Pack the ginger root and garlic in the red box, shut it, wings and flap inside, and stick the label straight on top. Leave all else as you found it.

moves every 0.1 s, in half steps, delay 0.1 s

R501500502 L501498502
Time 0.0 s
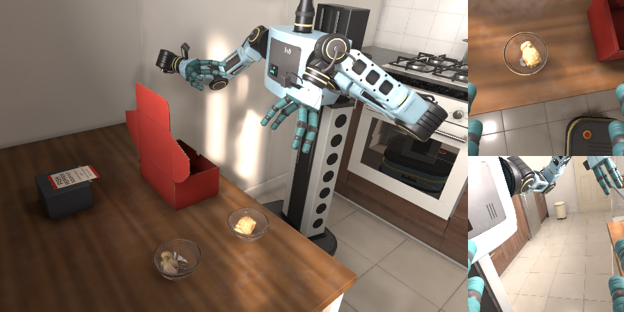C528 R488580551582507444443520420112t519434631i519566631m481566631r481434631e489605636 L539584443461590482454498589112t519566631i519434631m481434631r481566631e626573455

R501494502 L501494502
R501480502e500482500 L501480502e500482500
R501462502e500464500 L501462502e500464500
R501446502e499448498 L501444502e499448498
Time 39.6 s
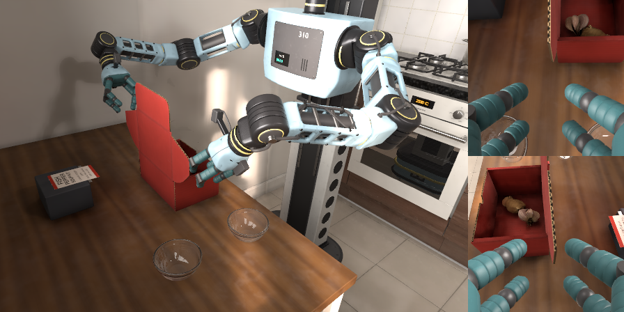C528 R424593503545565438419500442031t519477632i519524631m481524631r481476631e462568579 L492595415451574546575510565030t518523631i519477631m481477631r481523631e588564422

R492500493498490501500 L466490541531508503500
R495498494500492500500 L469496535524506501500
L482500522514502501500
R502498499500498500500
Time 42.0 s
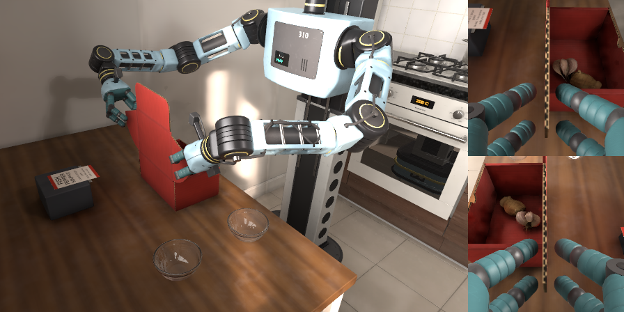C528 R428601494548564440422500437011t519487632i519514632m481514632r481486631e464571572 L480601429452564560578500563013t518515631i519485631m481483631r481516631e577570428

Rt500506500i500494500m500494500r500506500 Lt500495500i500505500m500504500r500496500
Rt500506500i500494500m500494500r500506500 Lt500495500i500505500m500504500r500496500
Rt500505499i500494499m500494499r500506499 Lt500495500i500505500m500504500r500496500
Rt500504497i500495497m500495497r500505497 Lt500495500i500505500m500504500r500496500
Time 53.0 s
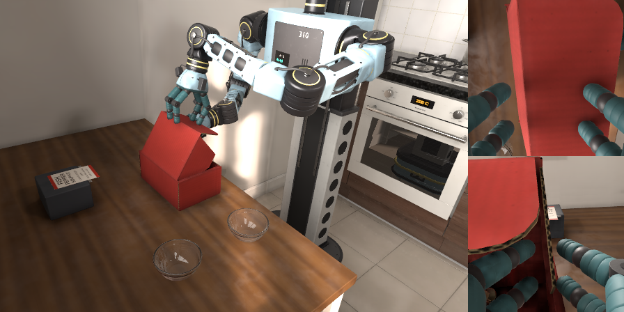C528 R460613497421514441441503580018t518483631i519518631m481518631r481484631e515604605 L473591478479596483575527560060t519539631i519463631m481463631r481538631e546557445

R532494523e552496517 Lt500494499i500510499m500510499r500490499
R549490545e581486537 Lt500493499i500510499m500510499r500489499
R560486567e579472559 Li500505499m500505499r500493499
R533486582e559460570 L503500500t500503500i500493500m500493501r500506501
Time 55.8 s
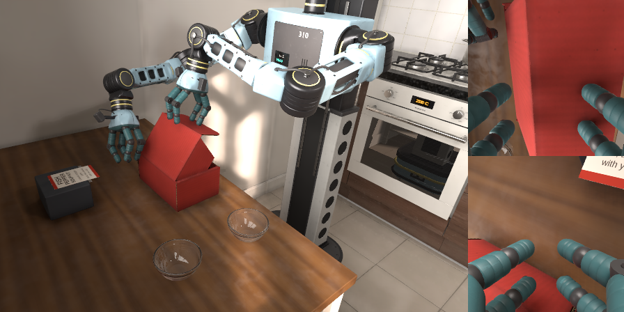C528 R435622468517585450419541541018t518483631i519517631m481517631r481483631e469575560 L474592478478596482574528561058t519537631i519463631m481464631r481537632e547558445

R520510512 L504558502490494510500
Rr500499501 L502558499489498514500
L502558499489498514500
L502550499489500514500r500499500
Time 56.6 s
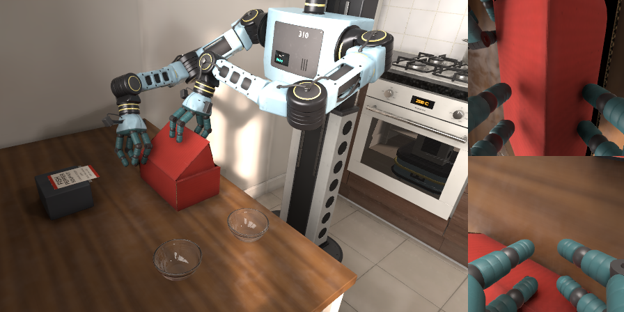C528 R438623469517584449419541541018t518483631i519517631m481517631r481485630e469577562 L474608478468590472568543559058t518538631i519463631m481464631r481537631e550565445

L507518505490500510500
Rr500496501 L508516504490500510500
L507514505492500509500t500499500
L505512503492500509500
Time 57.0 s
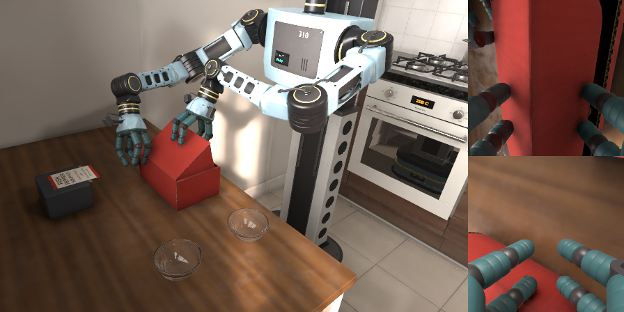C528 R438623469517584449419541541018t518483631i519517631m481517631r481484631e469577562 L475611479462586467565550557058t518537632i519463631m481463631r481536631e551567445

Rr500496501 L507510502492500509500i500500501r500500501e502500499
L507510502492500509500
L507508502492500509500
Rr500496501 L507510505492500509500i500501500
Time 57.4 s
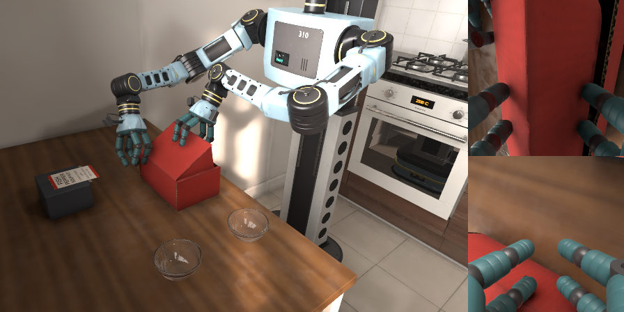C528 R438623469517584449419541541018t518483631i519517631m481517631r481483631e469577562 L476613480457582462562557554059t518537631i519462631m481462631r481537632e552568444

L507510505490500510500r500500499
L505508503i500502500m500502500
L504506502497500505500
Lr500502500
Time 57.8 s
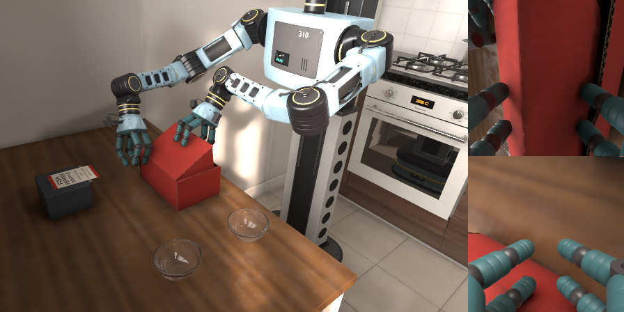C528 R438623469517584449419541541018t518483631i519517631m481517631r481483631e469577562 L476614481453578459559563551058t518535631i519461631m481461631r481535631e552569445

Lm500503499
Li500503499m500504499r500503500
Lt500502499i500504499
L503502500502500496500t501503500m500505500r500504501
L503500500507500492500
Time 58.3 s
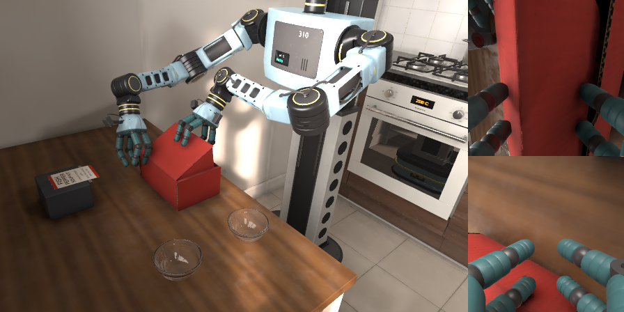C528 R438623469517584449419541541018t518483631i519517631m481517631r481483631e469577562 L476614481452578459559563551057t518535631i519462631m481461631r481535630e552569445

L504498502513500484500i500504500r500504501
Rr500497501 L505496503519500479500t500502500i500504500r500504500
L507498505521500475500m500504500
Rr500498501 L508502504523500474500i500504500
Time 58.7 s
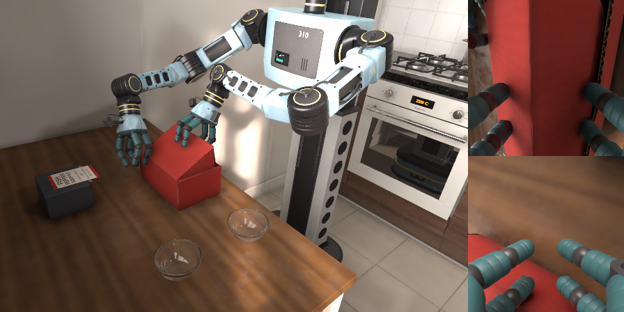C528 R438624469517585449419541541018t518483631i519517631m481517631r481481631e469577563 L477613481462586467565551557060t519539631i519463631m481463631r481539631e552569445

Rr500499501 L509512505518500478500r500499500
L513526510515500483500t500499500m500504500r500498500
L514538511t500498500r500497500
Rr500501500 L513542510503500497500e505512503
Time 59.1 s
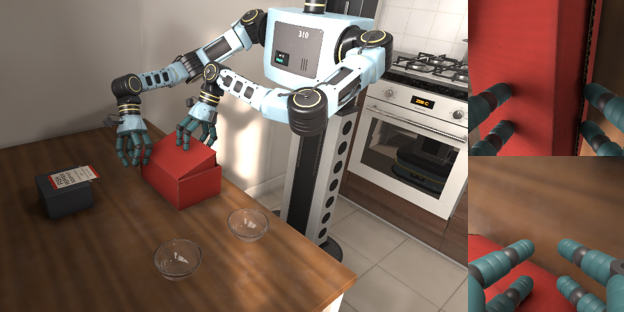C528 R438624469517585449419541541018t518483631i519517631m481517631r481480632e469577563 L479616482471592474569539560059t519538631i519464631m481464631r481539631e552569445

L509538505498500501500m500503500
Rr500502499 L508534504497500505500m500502500
Rr500502499 L507526502
Li500501500m500501500
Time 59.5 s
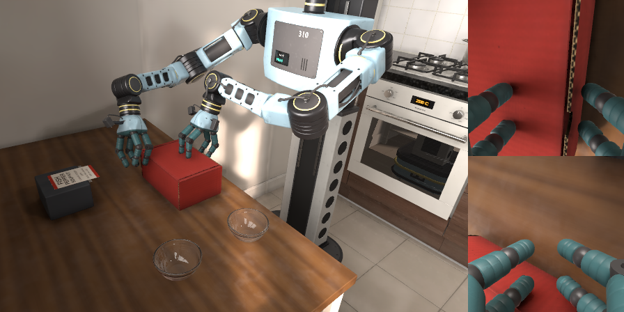C528 R438624469517585449419541541018t518483631i519517631m481517631r481481632e469577563 L480623483470592473569540560056t519537631i519464631m481465631r481537631e552571446

L503506500
hold
hold
R494474499 L509484498m500501501
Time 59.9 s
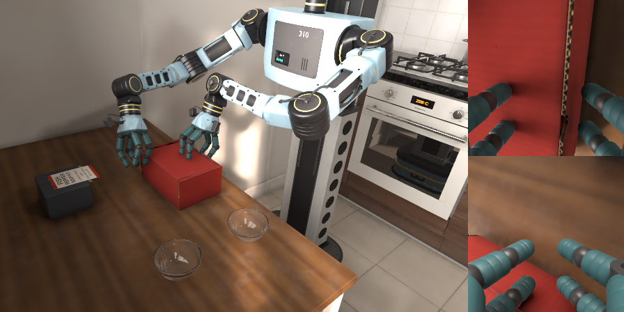C528 R438624469517585449419541541018t518483631i519517631m481517631r481482631e469577563 L480623484469591473568541560057t519537631i519463631m481463631r481537631e553572446

R485448497501500502500t500494500i500506500m500506500r500495500 L517462496t500494500i500507500m500507500r500494500
R478424495502498509500 L528438487504494502500t500488500i500512500m500512500r500488500
R475422495504492515500r500495500 L538428480505488506500t500488500i500511500m500511500r500488500
R481442495505484525500 L539438471509478511500t500497499i500505499m500505499r500495499
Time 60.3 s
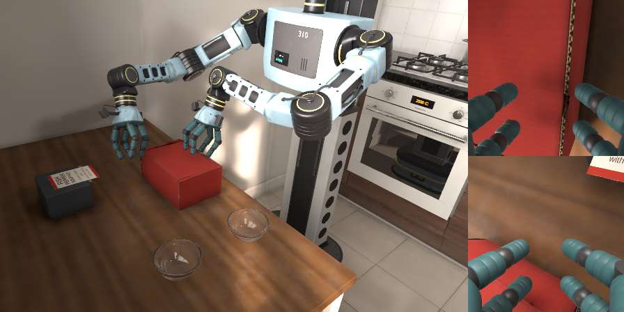C528 R435615469515585450417539541028t518478631i519522631m481522631r481479631e468574562 L483617482469591474567541562042t519529631i519471631m481471631r481530631e554571444

R486470496506480533500 L536454465512470511500t500494499i500510498m500510498r500490498
R492492496507476538500 L531466462513464513500t500498500i500502500m500503500r500497500e534500469
R493500498509476539500e493488501 L531470462513462513500t500495500i500506499m500506499r500493499e536500471
R493502498507474538500 L528472462514464514500t500500501i500500501m500500501r500499500
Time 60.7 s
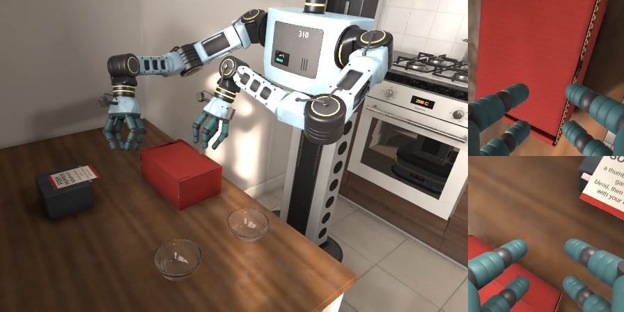C528 R432610468504589455407520531030t518477631i519523631m481523631r481477631e466570560 L489609477466591474552540575029t519523630i519478630m481478630r481523630e560571438

R493502501507474538500 L525474461514464514500i500498501m500497501r500502501
R493502501507474538500 L520480461514464514500r500503501
R494502499509476539500 L514484460513462516500t500501500
R493502498509476539500 L507486461513464516500m500499500
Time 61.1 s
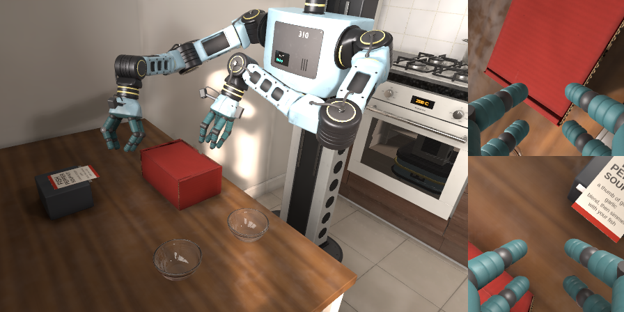C528 R430611468490590458401497517030t518477631i519523631m481523631r481477631e465569561 L493604470464590475531537588030t519523631i519477631m481477631r481523631e567571434

R493500498509476539500 L504488461513464516500
R493502501509474539500 L503488462514464514500
R493502501507474538500 L503490462514464514500
R494502499507474538500 L501490460514464514500
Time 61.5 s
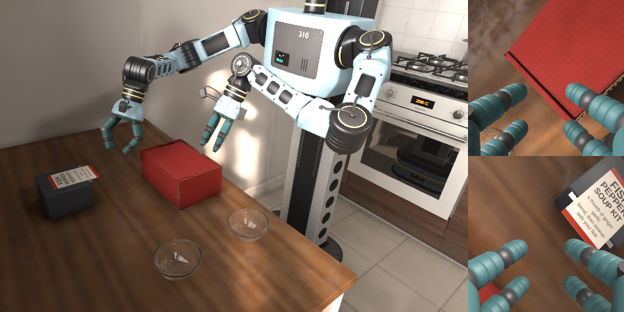C528 R428611468474588460404473501030t518477631i519523631m481523631r481477631e464569562 L493602463461589474507531595031t519524631i519477631m481476631r481524631e572573432

R494502499507474538500 L501490460513464516500e522502492
R493504501509476539500 L501490460513464516500e521500491
R493502501509476539500 L503488459513464516500
R493502501507474538500 L501490460514464514500
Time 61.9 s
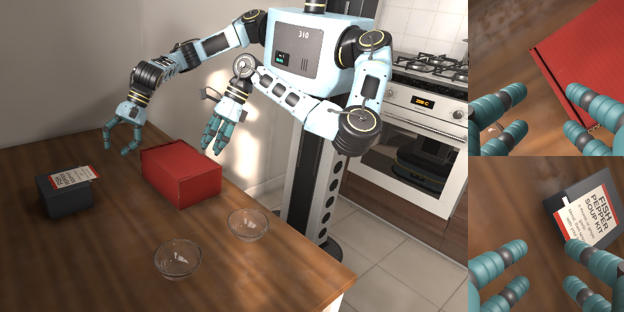C528 R426612467459582459416449483030t518477631i519523631m481523631r481477631e464569565 L493600455459587473481521596031t519524631i519477631m481476631r481524631e577574430

R492504499507474538500 L501488460514464514500
R492508499507474538500 L503490462514464514500
R489516496507476538500 L503488462511464514500
R483536488508478535500e506508495 L501490463511464514500
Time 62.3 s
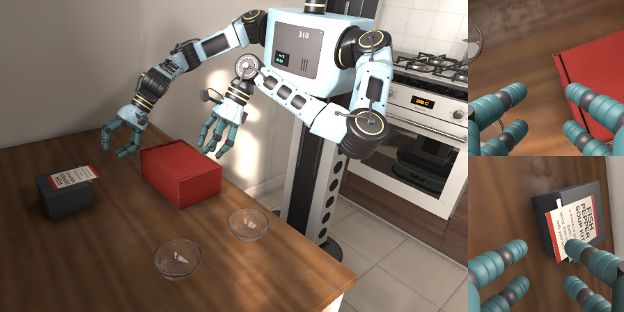C528 R424613467449574456431434470030t518477631i519523631m481523631r481477631e464569567 L493599448458586472462511592031t519524631i519477631m481476631r481524631e580575429

R475558482507480531500e512514480 L501490466510468512500
R474564480505484525500e514516473 L501492473509474511500
R476560483502488519500 L501494479508480509500
R487538490
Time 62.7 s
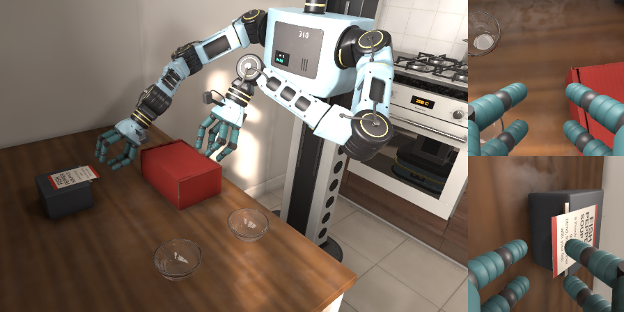C528 R419622464442566453447425460030t518477631i519523631m481523631r481477631e465571565 L493597443457585469445502583031t519524631i519477631m481476631r481524631e582576429

L502498496
hold
hold
hold
hold
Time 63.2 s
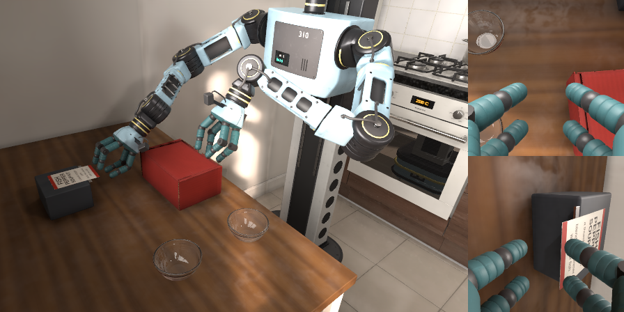C528 R418626463441564452450423459030t518477631i519523631m481523631r481477631e467573563 L493597441457585469442500581031t519524631i519477631m481476631r481524631e583576429

hold
R500498500
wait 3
R491498495
R479498486500502500500
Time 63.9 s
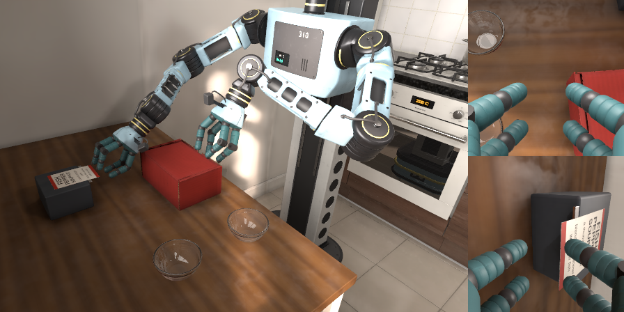C528 R417626462441564452450423459030t518477631i519523631m481523631r481477631e467573562 L493597441457585469442500581031t519524631i519477631m481476631r481524631e583576429

R471498480
R471498480
hold
R492496496
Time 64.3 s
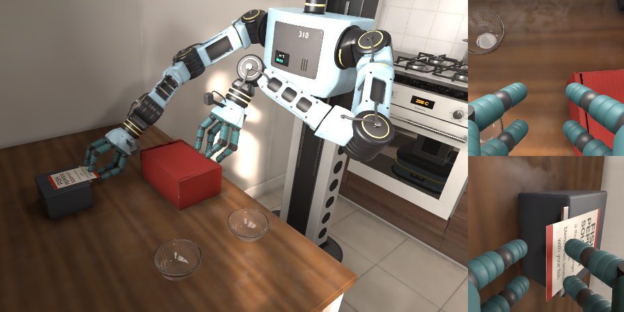C528 R413626459440565452450424459030t518477631i519523631m481523631r481477631e468572557 L493597441457585469442500581031t519524631i519477631m481476631r481524631e583576429

hold
Rt500505500i500495500m500494500r500506500
hold
Rt500505500i500495500m500494500r500506500
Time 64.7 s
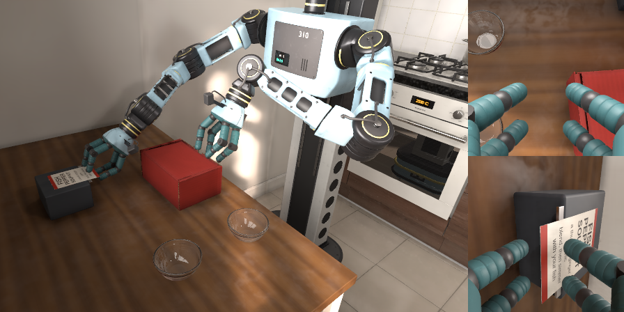C528 R412625459440564452450423460026t518479631i519521631m481521631r481479631e468572556 L493597441457585469442500581031t519524631i519477631m481476631r481524631e583576429

Rt500505500i500495500m500494500r500506500
Rt500505500i500495500m500494500r500506500
Rt500505500i500495500m500494500r500506500
Rt500505500i500495500m500494500r500506500
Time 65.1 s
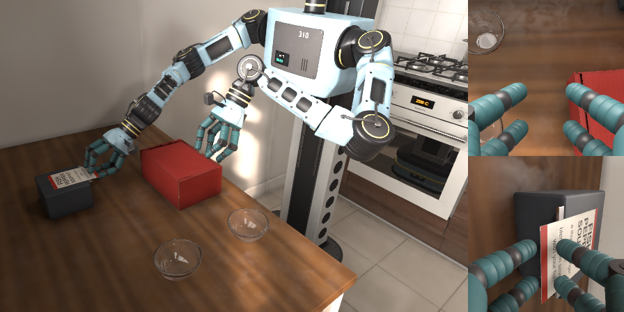C528 R412625459440564452450423460012t518486631i519515631m481513631r481487631e468572556 L493597441457585469442500581031t519524631i519477631m481476631r481524631e583576429

Rt500505500i500495500m500494500r500506500
Rt500505500i500495500m500494500r500506500
Rt500505500i500495500m500497500r500506500
Rt500505500i500495500m500499499
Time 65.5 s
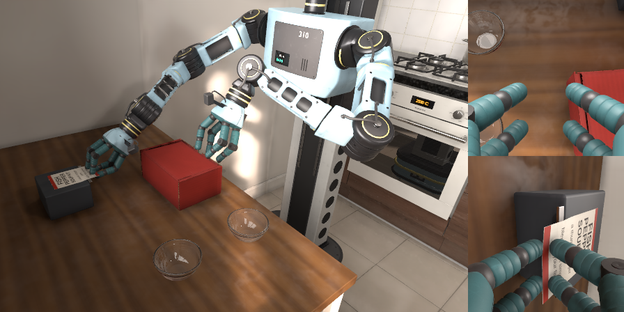C528 R412625459440564452450423460003t518491631i519510631m481509632r481491632e468572556 L493597441457585469442500581031t519524631i519477631m481476631r481524631e583576429

R500500500t500503498i500496498m500493497r500506497
Rt500507496i500490495m500486494r500510494
Rt500510494i500485492m500481491r500515491
R501496502m500481491r500516492
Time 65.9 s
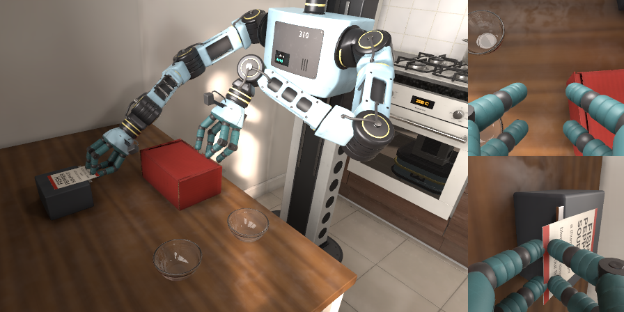C528 R412625459440564452450423460000t518492631i519508631m481509632r481493631e468572556 L493597441457585469442500581031t519524631i519477631m481476631r481524631e583576429

R500484500i500486493m500482491r500515492
R499466498
R496444498
R497426497t500507497i500486493r500513493
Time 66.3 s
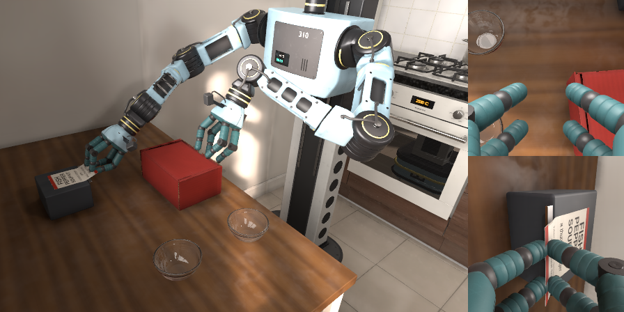C528 R411621458440564452450423460000t518495629i519507630m481507631r481495630e467570557 L493597441457585469442500581031t519524631i519477631m481476631r481524631e583576429

R497406497
R496398498e480456498
R495406497
R496426498
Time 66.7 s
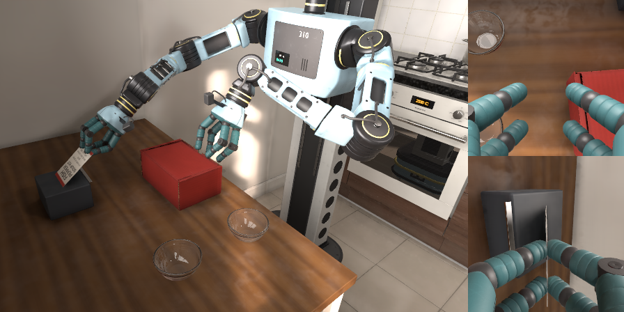C528 R411606457440564452450423460000t518495629i519507630m481507631r481495630e465566558 L493597442457585469442500581031t519524631i519477631m481476631r481524631e583576429

R497456500
hold
R501492502
hold
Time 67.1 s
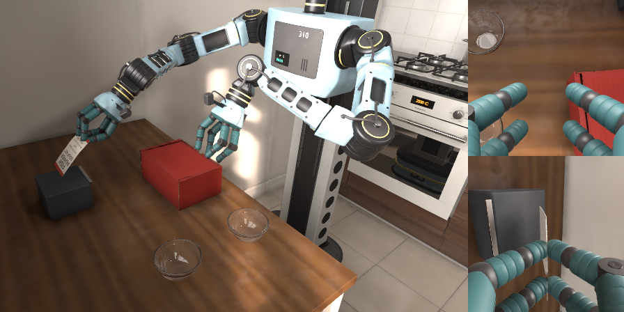C528 R410599457440564452450424460000t518495629i519507630m481507631r481495630e463561558 L493597441457585469442500581031t519524631i519477631m481476631r481524631e583576429

hold
R528498509497500503500
R556500519495500507500
R589500531492498512500
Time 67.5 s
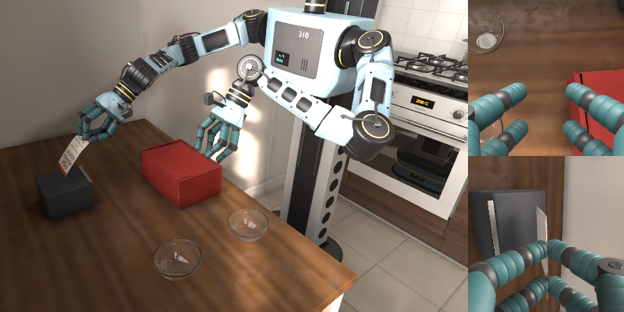C528 R412599458440564452450423460000t518495629i519507630m481507631r481495630e463562558 L493597441457585469442500581031t519524631i519477631m481476631r481524631e583576429

R611502539489498514500
R625504543487498516500e501530556
R632504542487498516500e505528547 L498498501
R635504543487498516500e509530536 L479496506503500495500
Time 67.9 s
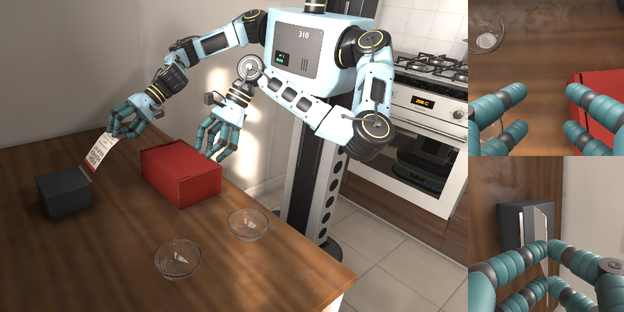C528 R434599465435554446459416466000t518495629i519507630m481507631r481495630e463568571 L493597442457585469442500581031t519524631i519477631m481476631r481524631e583576429

R636504544487498516500e513534528 L456494515507500489500
R633506544487498513500t500506498m500482491r500512494e517538517 L426492526512500483500
R632510545487498513500e521540506 L407492534516500479500
R628514543489500512500e524542498 L395494542517500476500
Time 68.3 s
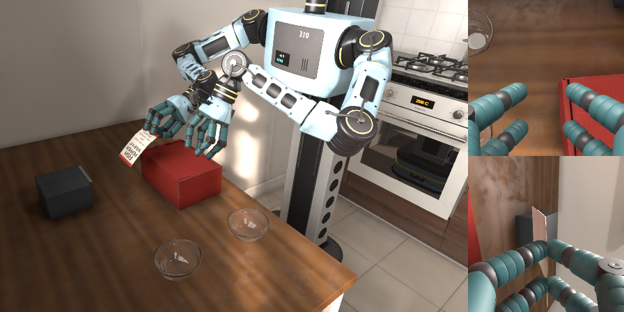C528 R454599471432545442466411471000t518495629i519507630m481507631r481495630e464572575 L485597444463589473442501581031t519524631i519477631m481476631r481524631e574575432

R620518540492500509500e526542491 L393500548517500476500
R594526530495500507500 L403520561513500481500
R563534521 L417540570510502490500
R540540514 L438558573505502496500
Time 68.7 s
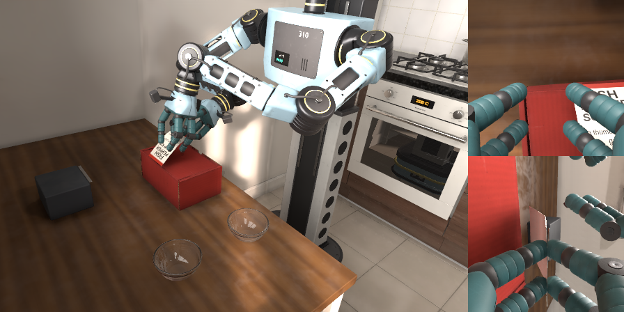C528 R472603478430538440471408475000t518495630i519507630m481506631r481495630e468579574 L467599453477596482442501581031t519524631i519477631m481476631r481524631e553568443

R526540513 L457568568
R521538514 L475566551
R520534515 L488560533
R514524511 L498550517
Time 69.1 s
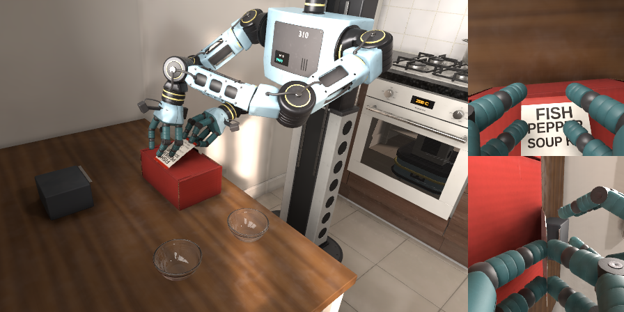C528 R477610480430538440471407475000t518495630i519507630m481506631r481495630e471583575 L459610463479596484442501582031t519524631i519477631m481476631r481524631e545569454

Rt500504498i500489495m500487493r500509496 L502542509
Rt500501500i500496499m500495498r500503499 L504538505e504510502
Rt500499500i500501500m500501500r500499500 L504532502
Rt500497500i500503500m500503500r500497500 L506524501
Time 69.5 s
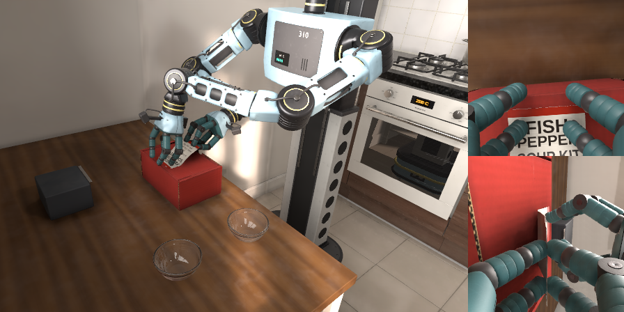C528 R478612481430538440471407475000t518495630i519507630m481507631r481494631e472584575 L459617465477596484442500582031t519524631i519477631m481476631r481523631e545572456

Rt500495500i500505500m500505500r500495500
Rt500485500i500513500m500514500r500485500 Lr500501501
Rt500483501i500511501r500483500
Rt500485501m500509500r500484500
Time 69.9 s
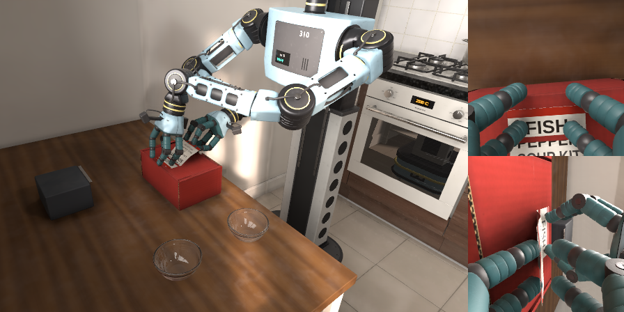C528 R478612481430538440471407475014t518485630i519515630m481515631r481486631e472584575 L459617465477596484442500582031t519524631i519477631m481476630r481524630e545571456

Rt500490500r500489499 Lm500500502
Ri500502500 Lr500501502
Rt500502499i500495498m500494498r500504499
R499500498t500510499i500488497m500487496r500514498
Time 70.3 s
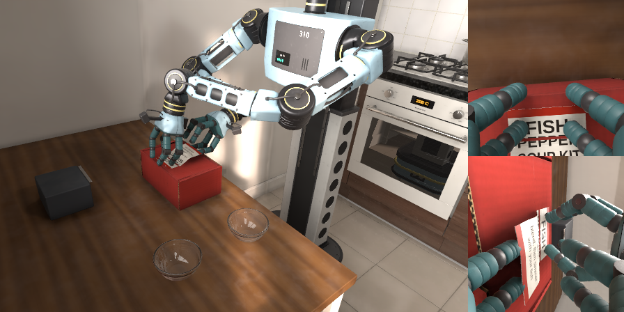C528 R478612481430538440471407475031t518472630i519520631m481520631r481473630e472584575 L459617465477596484442500582031t519524631i519477631m481476631r481524631e545571456

Rt500514497i500483494m500482493r500520495
Rm500487495r500516496 Lm500500502r500502502
Rt500507499i500492498m500492498r500509498
Rt500500502i500501502m500501502r500501501
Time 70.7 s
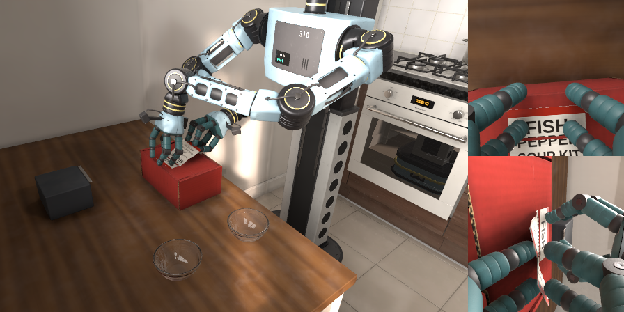C528 R478612481430538440471407475002t518486628i519504626m481504626r481489628e472584575 L459617465478596484442500582031t519524631i519477631m481476631r481524631e545571456

Rr500498502
Rt500499501i500502501m500501501r500499501
Rt500501498i500498498m500499498r500501499
Rt500499498i500500498m500501498r500499498
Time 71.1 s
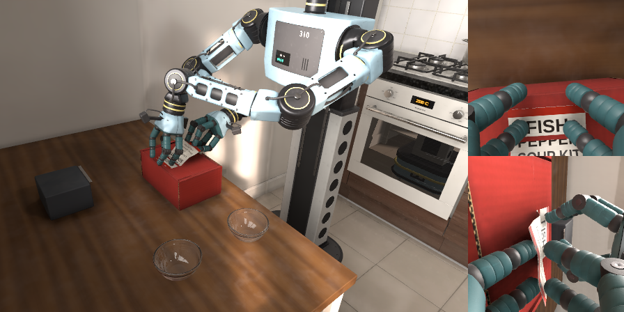C528 R478612481430538440471407475004t518485630i519506628m481506628r481488629e472584575 L459617465477596484442500582031t519524631i519477631m481476631r481524631e545571456

Rt500496499i500503499m500503499r500496499
Rm500504500
Lm500499501
hold
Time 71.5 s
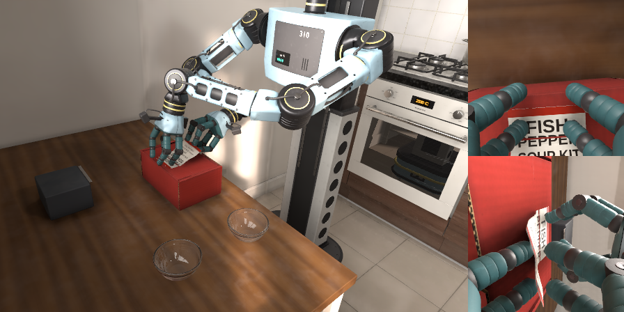C528 R478612481430538440471407475009t518482628i519508626m481508626r481485628e472584575 L459617465478596484442500582031t519524631i519477631m481476631r481524631e545571456

Rt500499500 Lr500503501
hold
Lm500499502
hold
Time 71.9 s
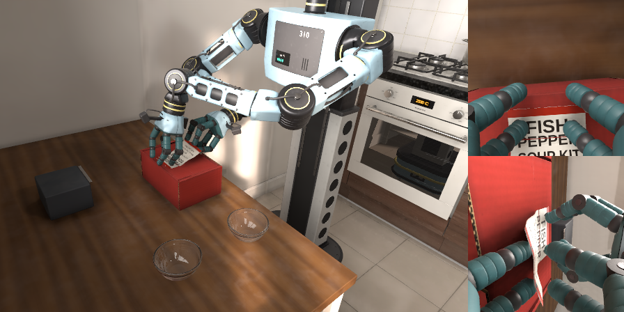C528 R478612481430538440471407475011t518481628i519508626m481509626r481484628e472584575 L459617465477596484442500582031t519524631i519477631m481476631r481524631e545571456

hold
R504500502
R507500505
R511500507r500501500 Lm500498502
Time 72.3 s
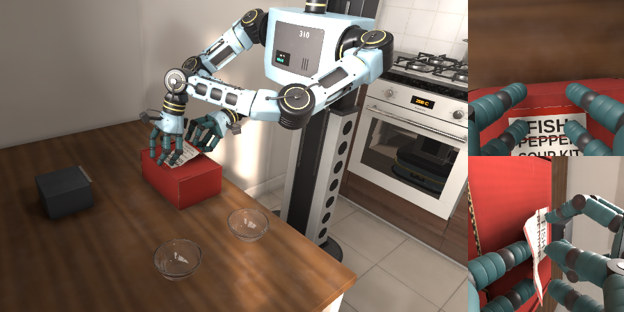C528 R478612481429538440471407475011t518481628i519508626m481509626r481484628e472584575 L459617465478596484442500582031t519524631i519477631m481477631r481524631e545571456

R512498508t500501500
R516498510e497498500
R517498512t500502499r500503499 Lm500497502
R517498512t500503499r500504498
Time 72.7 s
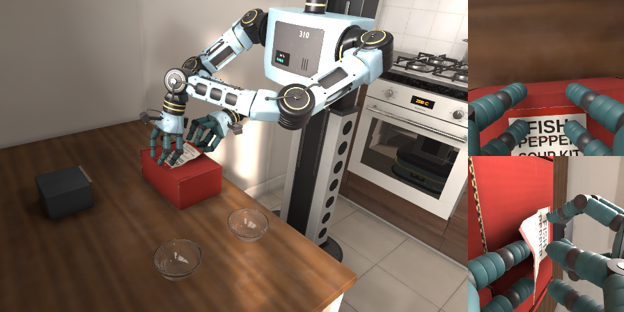C528 R480612482429538440471407476013t518480629i519509626m481509626r481482630e472584575 L459617465478596484443501582031t519524631i519477631m481477631r481524631e545571456

R519498513t500503498r500505497
R520498515t500504498r500506497
R521498516
R521496516t501504498 Lm500496502
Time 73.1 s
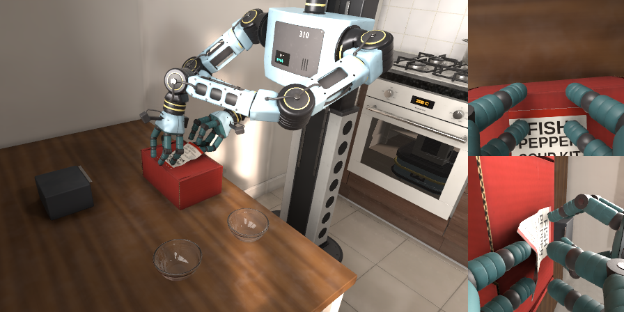C528 R481612484429537440472407476012t518480629i519509626m481509626r481484628e473585576 L459617466479597485443500582031t519524631i519477631m481477631r481524631e545571456

R516498513t501500500i500507502m500507502r500498501
R505502503500500500500t500497502i500510503m500510503r500494503 Lm500495502r500502502
R501502502t500495503i500511504m500511504r500492503
Ri500509503m500508503r500493503
